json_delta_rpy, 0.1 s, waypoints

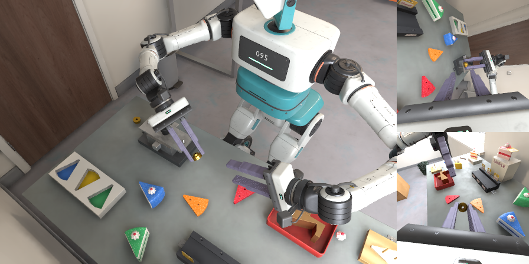R 528 63 129, 6 79 -61, 94 -26 -24, 28. L 515 207 177, 11 -90 -43, 0 -43 90, 47. Camera 833 434 832, -41 -47 -78, -72 70 -5

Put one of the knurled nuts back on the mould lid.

{"right": {"position": {"x": -1.5, "y": -4.2, "z": 17.1}, "rotation": {"roll": 8.8, "pitch": -3.7, "yaw": 3.7}, "grip": 0.14}, "left": {"position": {"x": 0.3, "y": -16.0, "z": 6.4}, "rotation": {"roll": -9.9, "pitch": 0.6, "yaw": -2.4}}}
